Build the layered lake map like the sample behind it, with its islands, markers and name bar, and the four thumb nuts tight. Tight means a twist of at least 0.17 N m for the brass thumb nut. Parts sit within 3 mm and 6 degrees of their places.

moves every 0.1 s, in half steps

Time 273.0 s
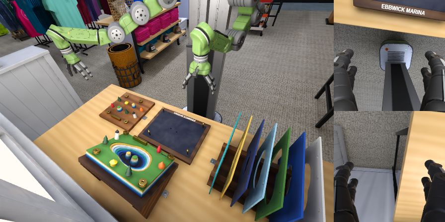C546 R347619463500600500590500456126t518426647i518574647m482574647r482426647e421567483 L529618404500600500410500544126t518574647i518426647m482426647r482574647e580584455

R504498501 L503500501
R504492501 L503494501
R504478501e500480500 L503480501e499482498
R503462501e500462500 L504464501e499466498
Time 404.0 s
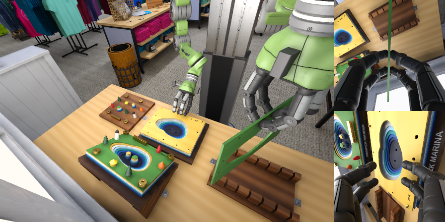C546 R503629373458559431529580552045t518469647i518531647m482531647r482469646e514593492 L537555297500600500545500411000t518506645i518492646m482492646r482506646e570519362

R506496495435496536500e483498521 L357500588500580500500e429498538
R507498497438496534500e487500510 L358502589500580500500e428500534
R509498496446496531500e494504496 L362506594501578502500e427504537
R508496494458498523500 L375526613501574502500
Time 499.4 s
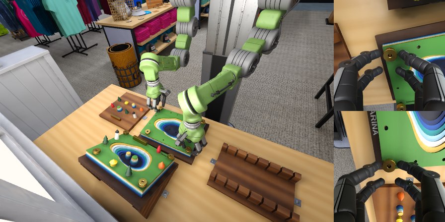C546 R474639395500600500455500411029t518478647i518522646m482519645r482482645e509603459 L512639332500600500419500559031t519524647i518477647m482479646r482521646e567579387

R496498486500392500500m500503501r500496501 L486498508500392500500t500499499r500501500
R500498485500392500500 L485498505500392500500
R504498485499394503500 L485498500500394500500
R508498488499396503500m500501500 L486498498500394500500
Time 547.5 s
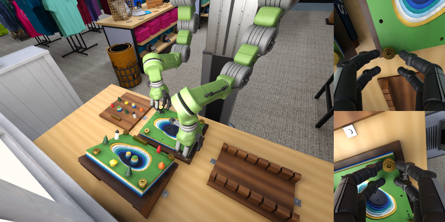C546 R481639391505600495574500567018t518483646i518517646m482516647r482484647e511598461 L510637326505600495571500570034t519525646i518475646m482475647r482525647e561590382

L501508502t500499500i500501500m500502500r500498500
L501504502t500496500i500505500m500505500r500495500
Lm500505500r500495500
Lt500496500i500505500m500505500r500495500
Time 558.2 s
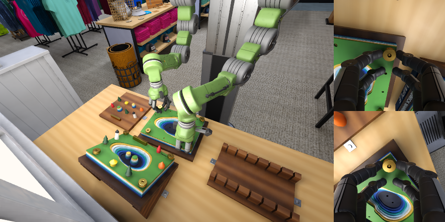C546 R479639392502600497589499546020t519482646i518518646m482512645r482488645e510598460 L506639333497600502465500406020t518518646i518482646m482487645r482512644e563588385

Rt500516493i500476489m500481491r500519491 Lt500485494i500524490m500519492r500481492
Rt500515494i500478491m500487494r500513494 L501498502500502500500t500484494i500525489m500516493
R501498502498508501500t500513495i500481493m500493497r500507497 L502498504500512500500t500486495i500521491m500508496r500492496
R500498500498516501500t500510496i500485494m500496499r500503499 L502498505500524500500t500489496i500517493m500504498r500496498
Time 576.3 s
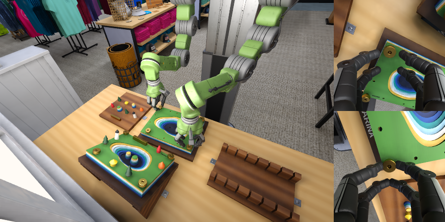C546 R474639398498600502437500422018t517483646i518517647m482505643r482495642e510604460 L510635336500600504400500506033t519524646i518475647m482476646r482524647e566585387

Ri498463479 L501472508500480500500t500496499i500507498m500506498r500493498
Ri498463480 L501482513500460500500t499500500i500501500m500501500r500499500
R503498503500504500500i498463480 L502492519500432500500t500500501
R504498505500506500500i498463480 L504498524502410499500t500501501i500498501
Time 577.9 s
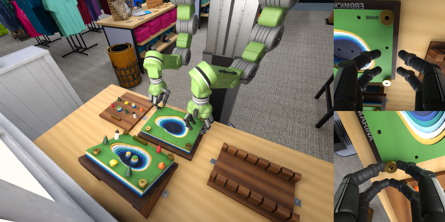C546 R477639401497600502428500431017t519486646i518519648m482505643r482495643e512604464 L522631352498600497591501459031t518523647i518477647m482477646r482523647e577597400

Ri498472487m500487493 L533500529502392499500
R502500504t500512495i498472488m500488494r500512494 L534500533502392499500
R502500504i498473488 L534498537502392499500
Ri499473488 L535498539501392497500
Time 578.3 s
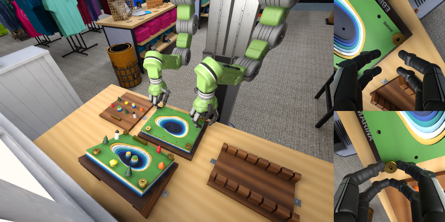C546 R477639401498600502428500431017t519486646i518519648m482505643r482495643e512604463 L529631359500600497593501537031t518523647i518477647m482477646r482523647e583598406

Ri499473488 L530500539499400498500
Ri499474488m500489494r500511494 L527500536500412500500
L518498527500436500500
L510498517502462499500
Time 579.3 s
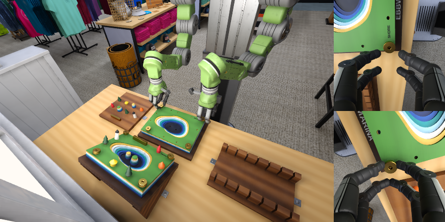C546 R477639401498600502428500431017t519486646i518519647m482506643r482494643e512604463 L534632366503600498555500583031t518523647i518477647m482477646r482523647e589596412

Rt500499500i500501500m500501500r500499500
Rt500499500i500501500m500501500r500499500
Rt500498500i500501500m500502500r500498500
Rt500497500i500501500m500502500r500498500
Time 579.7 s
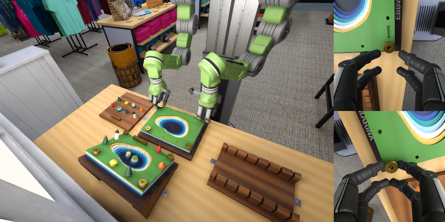C546 R477639401498600502428500430022t519484646i518522648m482508643r482492643e512604463 L534632366503600498555500583031t518523647i518477647m482477646r482523647e589596412

Rt500494500i500504499m500509501r500491501
Rt500493500i500504499m500513502r500487502
Ri500502499m500513502r500487502
Rm500509502r500491502
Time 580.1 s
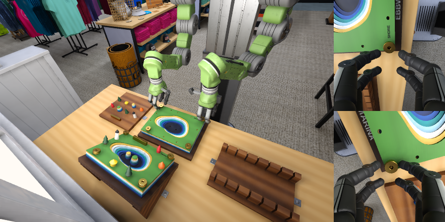C546 R477639401498600502428500430032t519476646i518525647m482520645r482480645e512604463 L534632366503600498555500583031t518523647i518477647m482477646r482523647e589596412

Rm500506501r500494501
Rt499499500m500503501r500497501
hold
hold
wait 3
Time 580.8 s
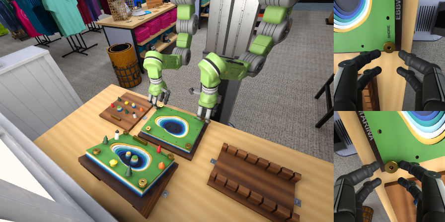C546 R477639401498600502428500430033t518475646i518525647m482524647r482476646e512604463 L534632366503600498555500583031t518523647i518477647m482477646r482523647e589596412

Re498488501
R501498502
hold
hold
R500492500
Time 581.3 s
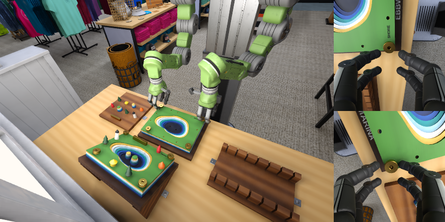C546 R477639401498600502428500430033t518475646i518525647m482524647r482476646e512603464 L534632366503600498555500583031t518523647i518477647m482477646r482523647e589596412

R500482500
R501472502
R501468502500494500500i500499500
R498472495500480500500t500504499i500493498m500494498r500506498
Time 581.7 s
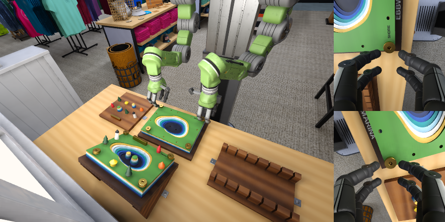C546 R476634401498600502429500429033t518475646i518525647m482524647r482476646e512599463 L534632366503600498555500583031t518523647i518477647m482477646r482523647e589596412

R494482487500462500500t500501500i500499500m500499500r500501500
R489492476500434500500t500505499i500493498m500493498r500507498
R485496467500412500500t500499501i500502501m500502501r500498501
R487498462500400500500
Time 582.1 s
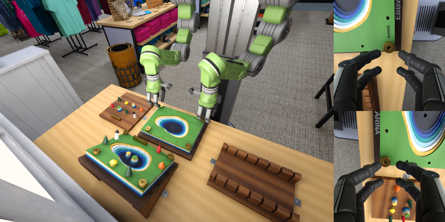C546 R474632396497600501467500406025t518479646i518520646m482520645r482480645e510595459 L534632366503600498555500583031t518523647i518477647m482477646r482523647e589596412

R489498461498396501500i500504501
R494498461498396501500 L503498501
R496498462498394501500m500501500
R499498463498394501500r500499500
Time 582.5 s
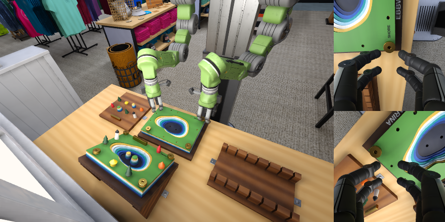C546 R472632387497600499543500410031t518477647i518523647m482523646r482477646e507592454 L534631366503600498555500583031t518523647i518477647m482477646r482523647e589596412

R500498465498394501500
R502498466500394500500
R503498468500394500500
R505498472498394501500
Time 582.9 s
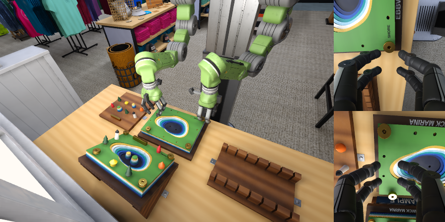C546 R472632379499600498594500466031t518477647i518524647m482523646r482477646e505589448 L534632366503600498555500583031t518523647i518477647m482477646r482523647e589596412

R506498475498394501500
R508498479498394501500
R507498482498394501500
R504498485500394500500
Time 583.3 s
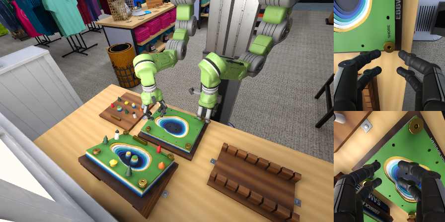C546 R474632374502600497590500543031t518477647i518524647m482523646r482477646e504585445 L534632366503600498555500583031t518523647i518477647m482477646r482523647e589596412

R502498486500394500500
R501498487498394501500
R500500489498394501500
R497498493500394500500
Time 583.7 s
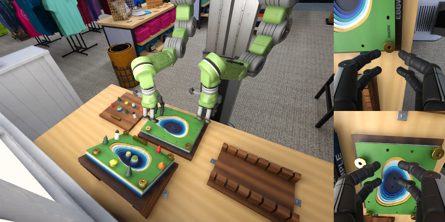C546 R474632371503600499534500594031t518477647i518524647m482523646r482476646e503580442 L534632366503600498555500583031t518523647i518477647m482477646r482523647e589596412

R492498492500394500500
R490498491499394498500
R485498491498396501500
R483498490498396501500
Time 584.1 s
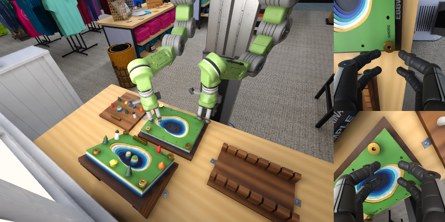C546 R471632369503600502457500591031t518477647i518524647m482523646r482476646e501575438 L534632366503600498555500583031t518523647i518477647m482477646r482523647e589596412

R482498488498394501500
R479498487498394501500
R478498486500396500500
R477498484500404500500
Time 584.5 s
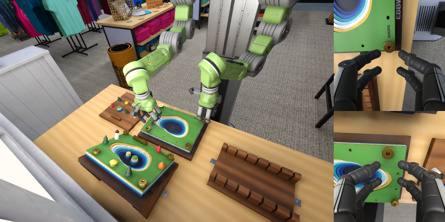C546 R467632366502600503406500535031t518477647i518524647m482523646r482476646e499570434 L534632366503600498555500583031t518523647i518477647m482477646r482523647e589596412

R482498484498418501500
R489498490498446501500
R494498496500472500500
hold
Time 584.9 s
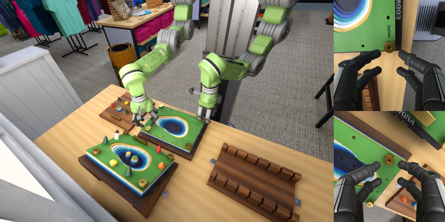C546 R464632363500600504400500492031t518477647i518524647m482523646r482476646e497567431 L534632366503600498555500583031t518523647i518477647m482477646r482523647e589596412

hold
hold
R503502501 L501502502
R503508501 L499508503
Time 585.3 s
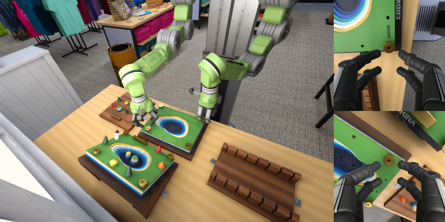C546 R464632363500600504400500492031t518477647i518524647m482523646r482476646e497567431 L534632366503600498555500583031t518523647i518477647m482477646r482523647e589596412

R503514501 L497514503
R503520501 L497518503
R503522501498498501500 L497522503500498500500
R501520502t500503500i500497500m500498500r500502500 L496520502t500496500i500503500m500502500r500497500
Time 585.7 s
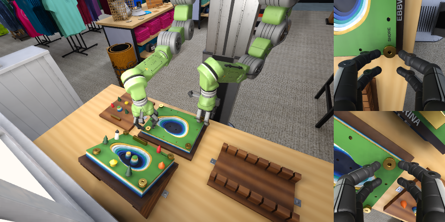C546 R464637363500600503400500491031t518477647i518524647m482523646r482477646e497569431 L533636366503600498555500584031t518523647i518477647m482477646r482523647e589599412

R501514502t500506500i500495500m500495500r500505500 L499514503t500494500i500505500m500505500r500495500
Ri500495500 L501506502i500505500
Ri500496500m500496500r500504500 L502502504t500496499i500505499m500504499r500496499
Rt500507497i500490497m500491497r500509497 Lt500489495i500516494m500514494r500485494
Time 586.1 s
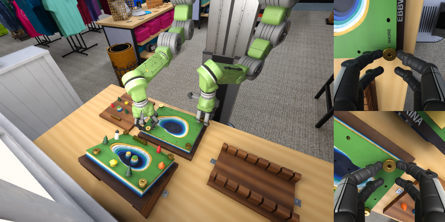C546 R464638363500600503400500491022t518481647i518519647m482518646r482481646e497570431 L533638366503600498555500584021t518518647i518481647m482482646r482518646e589601412

R501500502t500512495i500483493m500484494r500516494 Lt500498499i500502499m500501500r500499500
Ri500483493m500486494 Li500502500
Ri500484494m500492497r500508497
Rt500509497i500488496m500500501r500500501
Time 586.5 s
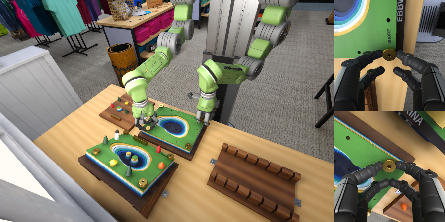C546 R464638363500600503400500491019t518483646i518518646m482507642r482493642e497571431 L533638366503600498555500584022t518519647i518481647m482483646r482517646e589601412

R501498502500504500500t500506499i500492498m500505503r500495503 L500500500500504500500t500498500
R504498500500524500500t500504499i500494499m500506503r500494503 L499500498500524500500
R507498501500546500500t500504499i500495499m500506502r500493502 L497500497500548500500i500503499
R511498500500574500500t501503499i500496499m500505501 L493500494500578500500t500497499
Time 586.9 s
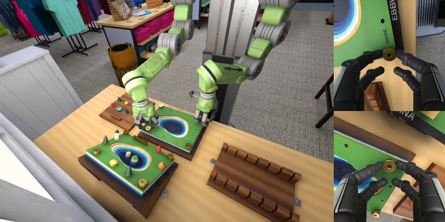C546 R465638363501600503401500515020t518482647i518519647m482512645r482487645e497571431 L532638365502600498574500568021t519518647i518481647m482483646r482517646e589600412

R514500498500598500500i500497499m500504501r500496501 L489498494498604501500i500504499
R515500493500608500500m500503501r500497501 L487498495498614501500
R514500492500610500500t500502499m500503501r500497501 L486500498500614500500
R511498491500610500500i500497499 L486500502500616500500i500505498
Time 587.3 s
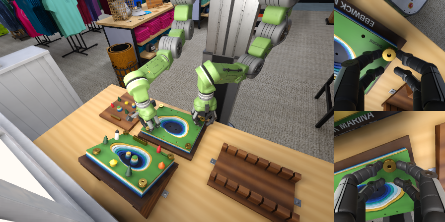C546 R468638361503600502441500581021t518482647i518519647m482516646r482483646e498575431 L529638364500600497600500491021t519518647i518481647m482483646r482517646e588598411

R509498490500610500500 L485498507501616502500
R505498487500610500500t500504499i500495499m500498500r500502500 L487498510501616502500i500506498
R502498486500608500500t500507498i500491497m500494498r500506498 L490498511498614501500t500497499
R501498487500610500500t500509497i500489496m500492497r500508497 L491498515498616501500
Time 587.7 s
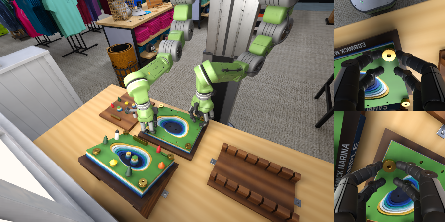C546 R468638358503600500517500598020t518482647i518519647m482514645r482486645e498578429 L526638366497600498559500419021t519518647i518481647m482483646r482517646e588596411

R497498488500612500500t500507498i500491497m500496498r500504498 L495498518500616500500i500507498
R493498490500612500500t500505498i500493498m500501500r500499500 L499500518500616500500
R491498491498610501500t500504499i500495499m500504502r500496502 L501500517501616502500
R490498491498610501500t500503499i500496499m500504502r500496502 L505498517499616503500i500508498
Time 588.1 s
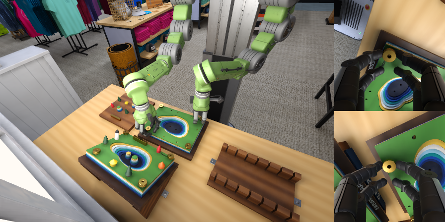C546 R466638355502600497584500555021t518482647i518518647m482513645r482487645e497581428 L525638369496600501477500403021t519518647i518481647m482483646r482517646e589593412

R489498494500610500500i500497499m500504501r500496501 L507498516498616501500t499497499
R487500499500610500500t500503499 L509498516500616500500
R486500502500610500500t500503499i500498499 L512498512500616500500
R486498504499610498500i500497499 L515500509500616500500
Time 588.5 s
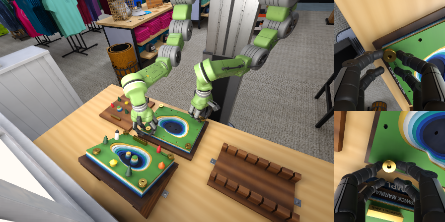C546 R463638355499600497597500477021t518481647i518519647m482516646r482484646e496584427 L528638372498600503412500453020t518519647i518482647m482483646r482517646e591589414

R488498508500610500500t500506498i500493498m500497499r500503499 L517500508500616500500t500496499
R489500509500610500500t500508497i500490497m500494498r500506498 L518498505501616502500t500495499
R490498513500610500500t500509497i500489497m500492498r500508498 L518498501501616502500
R493498514500610500500m500495498r500505498 L516500497498616501500
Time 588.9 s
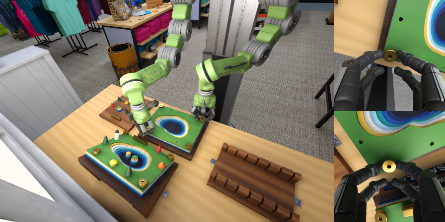C546 R461638357497600498550500414020t518482647i518518647m482510644r482489644e495586427 L531638372501600504407500536020t518519647i518483647m482483646r482517646e593584415

R496498515500610500500t500507498i500491498m500499500r500501500 L515500495498612501500
R499498518500610500500t500506498i500494498m500503501r500497501e500502504 L514500496500592500500t500494498e500502500
R501498517500610500500t500505499i500496499m500505502r500495502 L509500496500568500500e499508498
R505498515500610500500t501504499m500505502r500495502e498502501 L505500498500536500500e499504498
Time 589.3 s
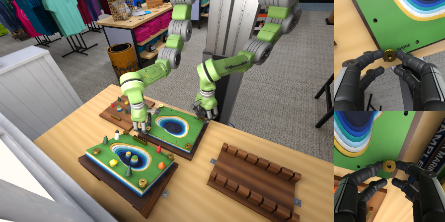C546 R460638360497600501472500404021t518481647i518518647m482512645r482487645e495587428 L533638371502600502444500583020t519518647i518482647m482483646r482517646e593583415

R507498516500606500500t501504499i500497499m500504501r500496501e502510504
R508500512500586500500t500504499i500498499m500503501r500497501e502508505 Lt500494498
R508500508500562500500t500503499m500503501r500497501
R504498505501534502500 Lt499493498
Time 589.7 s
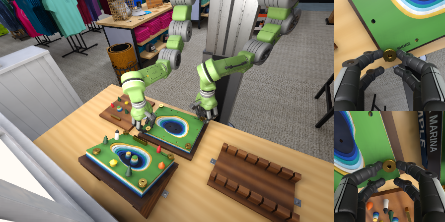C546 R461638362498600502425500434022t518481647i518519647m482516646r482483646e496589429 L533638371503600502446500584020t519518647i518482647m482483646r482517646e593584415

R503498503501512502500i500498499
R503498501500502500500 Lt499493497
Rm500501500r500499500
Rt500502499i500498500 Lt500496497i500504497m500497500r500503500
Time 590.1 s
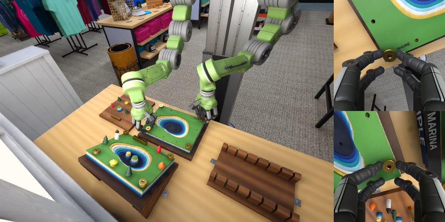C546 R461638362498600503423500436022t518481647i518519646m482517646r482482646e496589429 L533638371503600502446500584020t518518647i518482647m482483646r482517646e593584415

R501498502t500501500i500499500m500500499r500500499 L503498503t500500498i500500498m500494500r500506500
Rt500499500i500501500m500500499r500500499 Lt500501498i500499498r500506500
Rt500499500i500502500m500501500r500499500 Lt499501499i500499499
Rt500498500i500503500m500503501r500497501 Lt499501499i500498499
Rt500497500i500503500m500504501r500496501 Lt500502500i500498500
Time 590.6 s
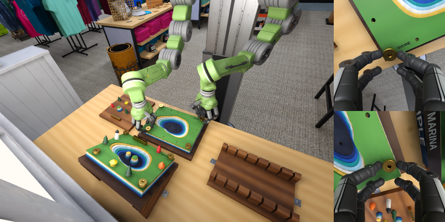C546 R461638362498600503423500436025t518480647i518521647m482518646r482482646e496589429 L533638371503600502446500584024t518520645i518480645m482477646r482523646e593584415

Rt500496500i500504500m500505501r500495501 Lt500502501i500497501
Ri500502500m500504500 Lt501502501
Rt500499499 Lt500502501i500498501
Rr500499500
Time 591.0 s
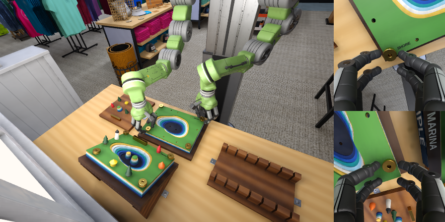C546 R461638362498600503423500436031t518476647i518524647m482523646r482477647e496589429 L533638371503600502446500584030t518523646i518477646m482477646r482523646e593584415

Lt500501501i500499501
hold
R501498502500496500500 L501498502500496500500
R499498498500476500500 L500498504500478500500
R496498495500452500500 L496498506500454500500
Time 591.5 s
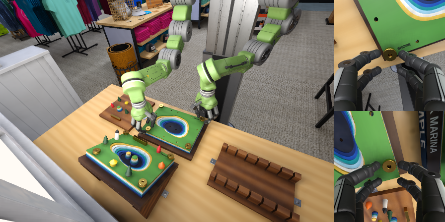C546 R461638362498600502431500427031t518476646i518524647m482523646r482477647e496589429 L533638371502600503437500577031t518524647i518476647m482477646r482523646e593584415

R494498492500422500500 L493500510500424500500
R495498489500398500500 L489500509500400500500
R496498486498386501500 L486500508500390500500
R501498487498384501500 L485498507500388500500
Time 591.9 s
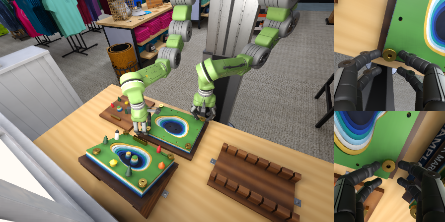C546 R460638359497600500499500400031t518476646i518524647m482523646r482477647e495587428 L530638373500600504401499516031t518524647i518476647m482477646r482523646e592588415

R505498487500386500500 L486498502500388500500
R507498486500384500500 L486498498502386499500
R510498487500384500500 L487498495502388499500
R511498491500386500500 L489498494500388500500
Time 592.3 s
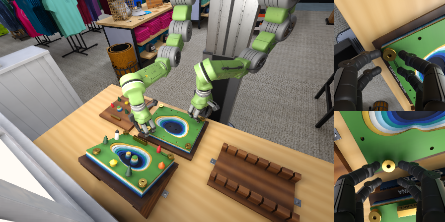C546 R461638355498600498575500433031t518476646i518524647m482523646r482477647e495584427 L527638372497600503422500438031t518524647i518476647m482477646r482523646e590593413

R515498493498384501500 L491500491499388498500
R516498497498384501500 L494500487500388500500
R518498501500386500500 L496498486500388500500
R519498503500384500500 L499498487500388500500e492508492
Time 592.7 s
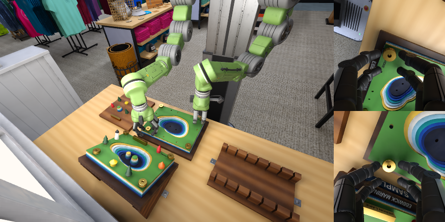C546 R465638355501600497599500512031t518476646i518524647m482523646r482477647e496582427 L525638369496600500493500400031t518524647i518476647m482477646r482523646e588597412

R518498505500384500500 L502500486502388499500
R515498509498384501500 L505500487500388500500
R515500513500384500500 L508500488500388500500
R511498515500386500500 L510498489500390500500
